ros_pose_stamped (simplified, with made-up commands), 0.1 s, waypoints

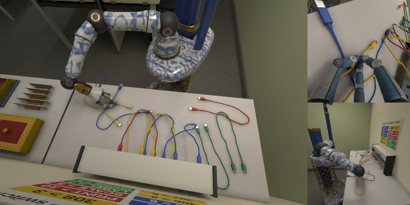R 488 -98 821, -29 63 -72, 64 69 35, 0, tips 0 -6 147, 4 4 147, -7 8 148. Base. Camera 629 330 1566, -32 -28 -90, -56 83 -5
pose: {position: {x: 0.4878, y: -0.0981, z: 0.8211}, orientation: {x: -0.281, y: -0.884, z: -0.277, w: 0.251}}
gripper: {position: 0.0000}
thumb: {thumb_x: 0.0000, thumb_y: -0.0059, thumb_z: 0.1466}
index: {index_x: 0.0035, index_y: 0.0042, index_z: 0.1471}
middle: {middle_x: -0.0071, middle_y: 0.0075, middle_z: 0.1483}
base: {forward: 0.0000, left: 0.0000, turn_left: 0.000}

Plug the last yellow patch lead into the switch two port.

pose: {position: {x: 0.4848, y: -0.0990, z: 0.8154}, orientation: {x: -0.279, y: -0.885, z: -0.276, w: 0.252}}
thumb: {thumb_x: 0.0000, thumb_y: 0.0011, thumb_z: 0.1426}
index: {index_x: -0.0045, index_y: -0.0028, index_z: 0.1411}
middle: {middle_x: 0.0029, middle_y: -0.0014, middle_z: 0.1413}
base: {forward: 0.0000, left: 0.0001, turn_left: 0.000}
